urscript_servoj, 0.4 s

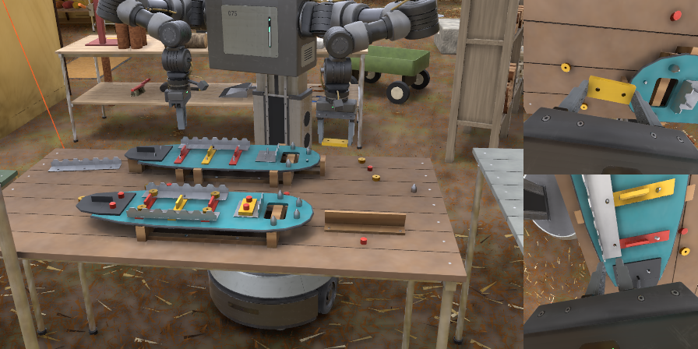R joints 104 12 -110 114 -69 6 79, 445 -88 132, 0 0 -100, 93 37 0, 20. L joints 111 66 -119 130 -77 0 -17, 375 408 126, 0 0 -100, 18 -98 0, 75. Torso joints 729. Base. Camera 1886 961 734, -81 -43 -41, -46 89 -3
servoj([1.8184, 0.2103, -1.9188, 1.9876, -1.2046, 0.1022, 1.3804]) # right
rq_move(209) # right
servoj([1.9357, 1.1474, -2.0821, 2.2751, -1.3406, -0.0006, -0.3043]) # left
rq_move(80) # left
set_torso([0.729])
set_base([0.000, 0.000, 0.0000])

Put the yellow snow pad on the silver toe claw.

servoj([1.8466, 0.4601, -2.0191, 1.8644, -1.1888, 0.1468, 0.9564]) # right
servoj([1.8905, 0.8346, -2.0346, 2.3340, -1.2647, 0.0080, -0.6187]) # left
rq_move(103) # left
